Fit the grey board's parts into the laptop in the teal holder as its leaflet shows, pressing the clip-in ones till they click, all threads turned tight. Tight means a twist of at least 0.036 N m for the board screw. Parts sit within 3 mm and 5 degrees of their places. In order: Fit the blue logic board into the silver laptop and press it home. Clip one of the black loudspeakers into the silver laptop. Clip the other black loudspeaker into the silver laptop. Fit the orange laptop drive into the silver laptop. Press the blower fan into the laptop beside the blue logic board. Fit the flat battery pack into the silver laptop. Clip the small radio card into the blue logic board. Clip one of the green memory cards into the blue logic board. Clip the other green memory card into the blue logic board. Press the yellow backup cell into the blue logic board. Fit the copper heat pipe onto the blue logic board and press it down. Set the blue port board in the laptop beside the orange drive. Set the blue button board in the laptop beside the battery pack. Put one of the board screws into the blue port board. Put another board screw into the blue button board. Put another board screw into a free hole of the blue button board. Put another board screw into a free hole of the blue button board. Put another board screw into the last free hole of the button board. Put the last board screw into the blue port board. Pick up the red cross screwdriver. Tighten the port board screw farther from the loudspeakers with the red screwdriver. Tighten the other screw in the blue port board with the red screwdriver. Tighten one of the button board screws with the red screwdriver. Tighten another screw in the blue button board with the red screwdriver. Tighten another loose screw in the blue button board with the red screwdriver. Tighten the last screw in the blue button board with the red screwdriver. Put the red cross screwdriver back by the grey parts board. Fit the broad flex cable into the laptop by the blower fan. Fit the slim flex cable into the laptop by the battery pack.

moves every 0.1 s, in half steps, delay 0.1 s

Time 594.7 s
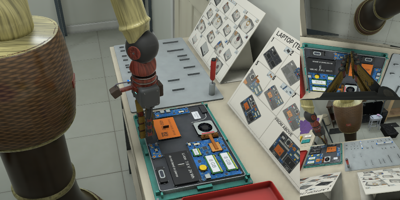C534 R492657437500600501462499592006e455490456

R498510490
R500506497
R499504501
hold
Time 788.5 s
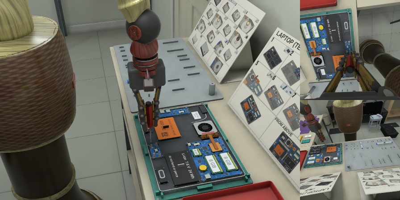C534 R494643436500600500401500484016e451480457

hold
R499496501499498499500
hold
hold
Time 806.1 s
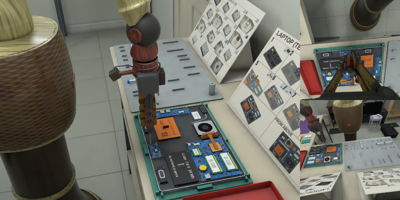C534 R494645436500600500493500600016e452481457

R499498501500610500500
R499498501500608500500
R499498501501608499500
R499498501501610499500
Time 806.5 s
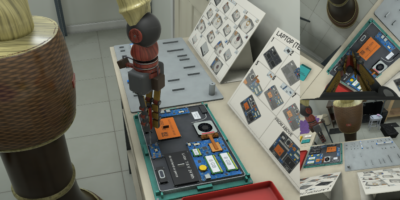C534 R494645436500600500566500576016e453481457

R499498501500610500500
R499498501500610500500
R499498501499610499500
R499498501499610499500
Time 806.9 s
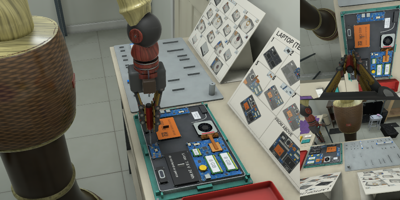C534 R494645436500600500600500507016e453481457

R499498501501608499500
R499498501501608499500
R499498501501610499500
R499498501500610500500
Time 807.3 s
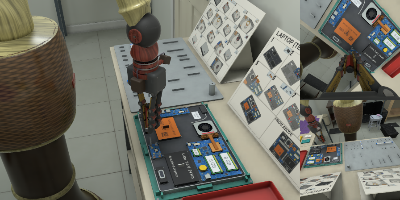C534 R494645436500600500576500435016e453481456

R499498501500610500500
R499498501499610499500
R497496500499602499500
R497490500501566499500
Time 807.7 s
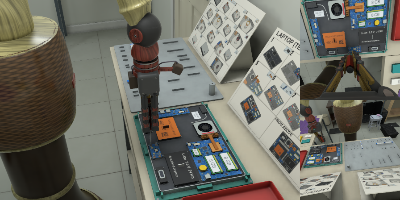C534 R494645436500600500507500400016e453481457

R497484500501520499500
R499484501499460499500
R497490503497416500500
R499496504499394501500
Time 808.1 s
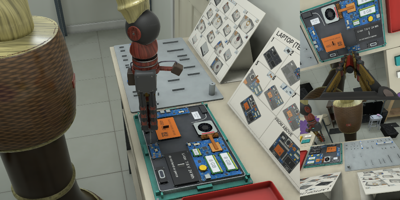C534 R494643436501600500507500400016e452480457

R497498503500392500500
R499498501500392500500
R497496500500390500500
R497496503500390500500
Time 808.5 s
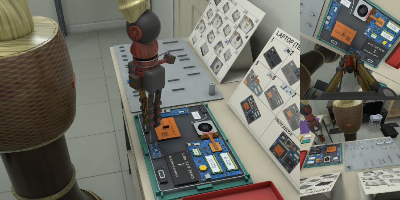C534 R494644436500600500575500434016e452480457

R497496503499392499500
R497496503499392499500
R497496500499390499500
R497496500500390500500
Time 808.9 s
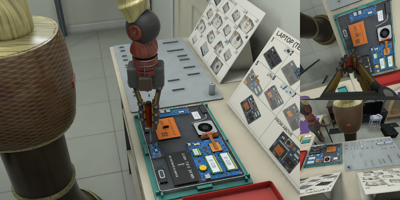C534 R494644436500600500600500506016e452480457

R499496501500390500500
R497496503499390501500
R497498503497390500500
R496496502499390499500
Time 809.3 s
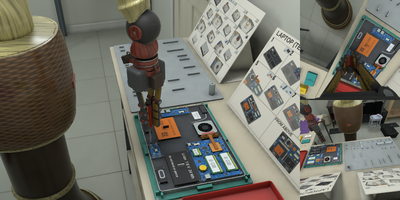C534 R494644436500600500566500575016e452480457

R496496502499392499500
R497496500500392500500
R499498501500390500500
R500496500499390499500
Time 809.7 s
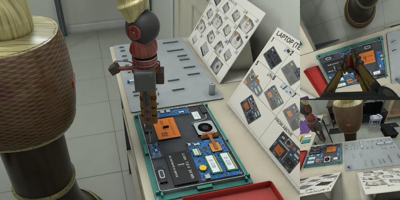C534 R494644436500600500494500600016e452480457

R497496500499390499500
R496496502497390500500
R497496503497390500500
R499496501499390499500
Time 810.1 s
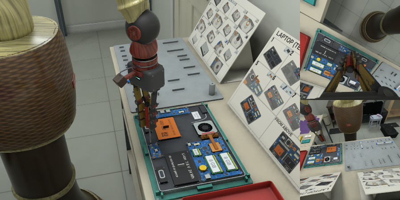C534 R494644436500600500425500566016e451480457

R499496501500398500500
R497496500500436500500
R499496501500474500500
hold
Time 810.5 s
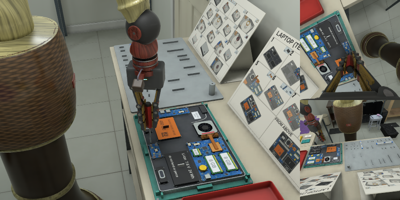C534 R494643436500600500401500514016e451480457

hold
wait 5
R496502502
R496506502
R496506502
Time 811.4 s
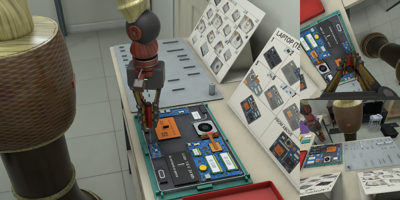C534 R494644436500600500401500513016e452480457

R496502502
R497500500
hold
R499498501
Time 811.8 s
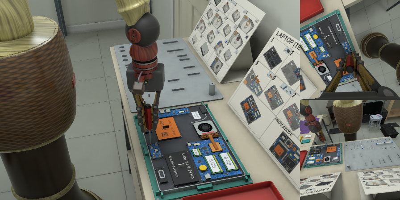C534 R494645436500600500401500513016e452481457

R499498504
R496498504
R494498503
hold
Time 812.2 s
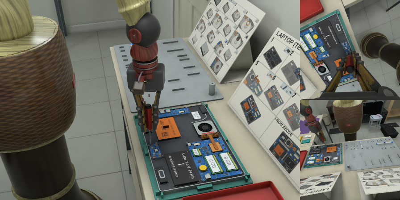C534 R494645436500600500401500513016e452481457

R497498500500506500500
R497500500500544500500
R499498501501584501500
R497498503501606501500
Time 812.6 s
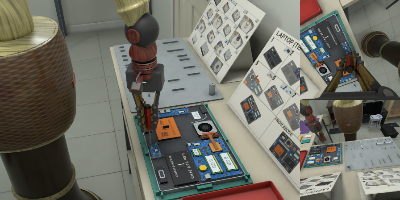C534 R494645436501600500403501524016e452481457

R497498503500610500500
R497498503500610500500
R499498501501608501500
R499498501501608501500
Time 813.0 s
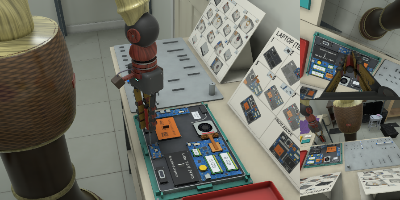C534 R494645436501600500447501585016e452481457

R496498502501610499500
R496498502500610500500
R497498503500610500500
R499498501501610501500
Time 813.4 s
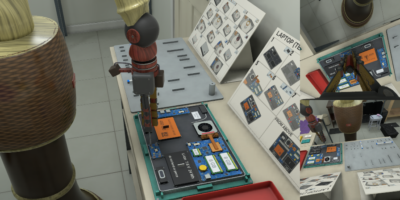C534 R494645436501600500523500597016e452481457

R499498501500610500500
R499498501500610500500
R499498501500610500500
R497498500501610499500
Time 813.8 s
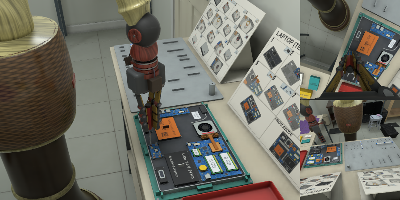C534 R494645436500600500585500552016e453481457

R497498500501610499500
R499498501500610500500
R499498501499608501500
R499498501500608500500
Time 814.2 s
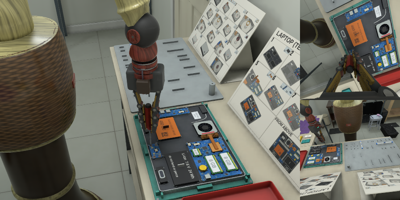C534 R494645436501600500597499476016e453481456

R497498500501610499500
R497498500501610499500
R497498500500610500500
R499498501500610503500
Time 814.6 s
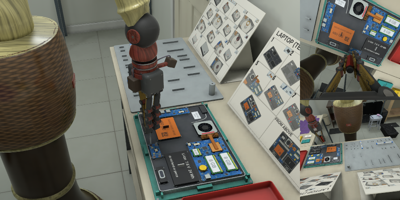C534 R494645436501600501552500415016e453481456

R499496501500602503500
R497490500500566500500
R496484502499520499500
R496484502499462499500
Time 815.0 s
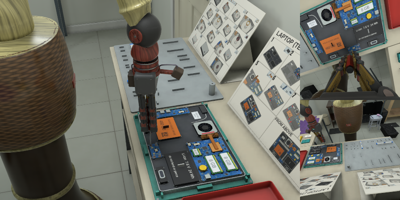C534 R494645436500600500488500401016e453481456

R500490503500416500500
R500496503500394500500
R499498501500390500500
R497496503499392499500
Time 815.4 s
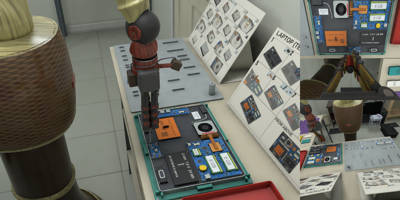C534 R494644436500600500534500406016e452480457

R497496503499392499500
R497496503499390499500
R496496502499390501500
R497496500499392501500
